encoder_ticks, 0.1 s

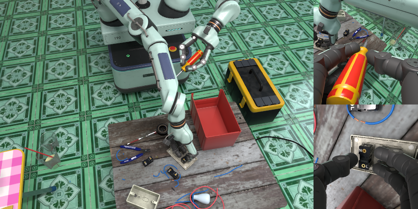R joints -25 97 -75 30 50 70 129, 862 5 38, 29 15 -95, -83 -45 -32, 25, tips 0 -24 177, 15 23 178, -15 23 178. L joints 1 23 -3 128 82 39 -51, 587 67 283, 46 -73 -51, -71 -64 28, 5, tips 0 10 172, 15 -18 177, -15 -16 181. Torso joints 17. Camera 1300 -205 999, -60 13 -79, 22 98 -1
1758,3151,1190,2384,2622,2847,3521,25,0,-24,177,15,23,178,-15,23,178,2055,2313,2010,3500,2979,2491,1472,5,0,10,172,15,-18,177,-15,-16,181,17

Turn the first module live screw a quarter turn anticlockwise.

1774,3160,1187,2352,2619,2847,3537,25,0,-25,176,15,23,178,-15,23,178,2055,2313,2010,3499,2978,2491,1473,0,0,-10,160,15,4,166,-15,-1,175,17
